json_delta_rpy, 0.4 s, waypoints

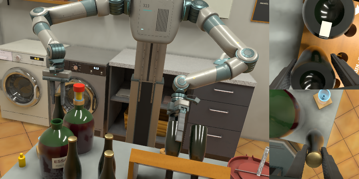R 494 -438 201, 0 1 -100, 0 -100 -1, 34. L 678 136 180, 66 -6 -75, 73 28 62, 85. Base. Camera 1573 -9 744, -93 -4 -37, -8 99 9

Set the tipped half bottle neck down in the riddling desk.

{"right": {"position": {"x": 0.1, "y": 1.1, "z": 150.7}, "rotation": {"roll": -0.7, "pitch": -0.2, "yaw": 0.0}, "grip": 0.18}, "left": {"position": {"x": -78.3, "y": 6.3, "z": 89.4}, "rotation": {"roll": -1.6, "pitch": -1.7, "yaw": -3.8}}, "base": {"forward": 0.0, "left": 0.1, "turn_left": 0.0}}
